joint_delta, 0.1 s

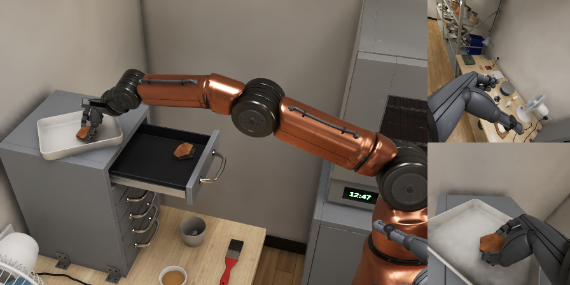R joints 38 52 -23 35 -7 33 61, 537 -737 96, 51 -3 -86, -5 -100 0, 28, tips 13 11 104, 12 66 105, 5 37 56, -9 35 49. L joints -33 -20 -1 128 -41 22 116, 378 38 370, 36 -86 -36, -84 -47 26, 81, tips 13 10 103, 18 -89 104, 3 -89 105, -11 -90 102. Torso joints 452. Camera 688 247 817, -36 -69 -63, -88 47 -1

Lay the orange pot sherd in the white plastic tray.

R501504499502500493502486t500506499i501494499m500500500r500500500
